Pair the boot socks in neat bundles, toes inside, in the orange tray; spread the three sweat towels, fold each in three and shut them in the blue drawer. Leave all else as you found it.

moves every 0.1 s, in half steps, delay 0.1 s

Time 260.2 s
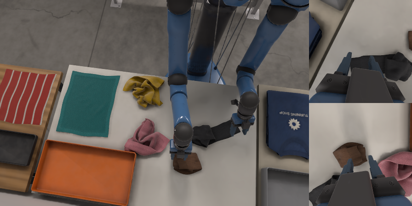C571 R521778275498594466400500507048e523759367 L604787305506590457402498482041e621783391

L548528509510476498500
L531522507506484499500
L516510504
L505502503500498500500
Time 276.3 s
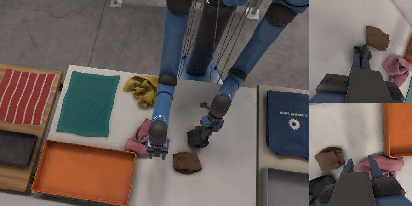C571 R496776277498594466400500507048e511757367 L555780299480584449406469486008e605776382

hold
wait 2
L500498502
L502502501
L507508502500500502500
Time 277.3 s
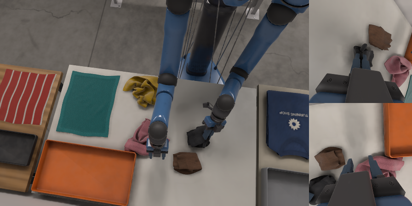C571 R496776277498594466400500507048e511757367 L559787300472583451408462489008e611780386

L520532505503504512500
L518532506503504512500
L516530506500504510500
L513524503500502508500
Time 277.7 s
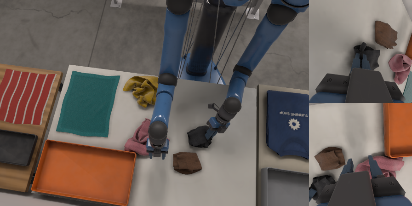C571 R496776277498594466400500507048e511757367 L563794302464581453411455491008e617782392

L509516502501502506500
hold
hold
hold
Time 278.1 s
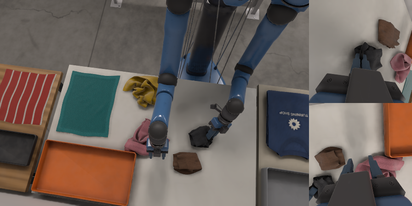C571 R496776277498594466400500507048e511757367 L564795302462580454412453491008e618783393

L505498503500500498522
L507494504
hold
hold
L500500500
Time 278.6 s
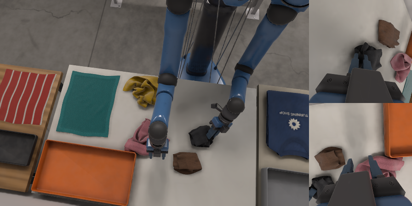C571 R496776277497594466400500507048e511757367 L565794302463580454412454491029e618783393

hold
hold
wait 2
L500486498501498496540
L500472498501496489540
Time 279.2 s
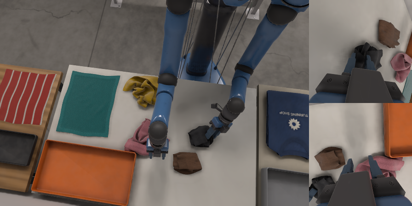C571 R496776277497594466400500507048e511757367 L565792302465582454411456490030e618783392

L498464499501492481540
L496462499504488474540
L496476499505488472540
L496492499507488471527
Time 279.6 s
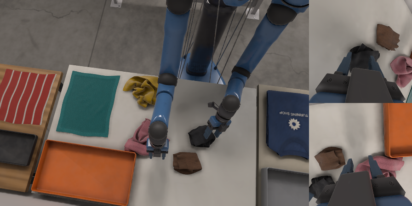C571 R496776277497594466400500507048e511757367 L564786302482587454406472483068e610779385

L496500501507490478500
L498502500505492486500
L500502500502496493500
hold
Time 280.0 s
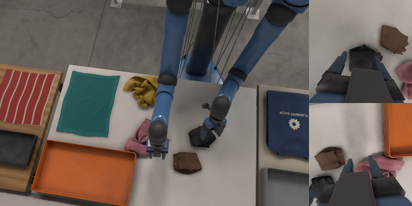C571 R496776277497594466400500507048e511757367 L564787302496590457404484476080e605776382

hold
L500508500
L501520498502498500500
L501530498504496499500
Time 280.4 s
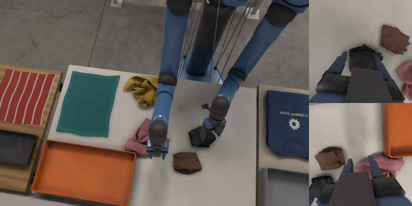C571 R496776277497594466400500507048e511757367 L564789301496590457404485476080e605777382

L501534496506494499500
L501530496
L501520498502498500500
L500510500502498500500
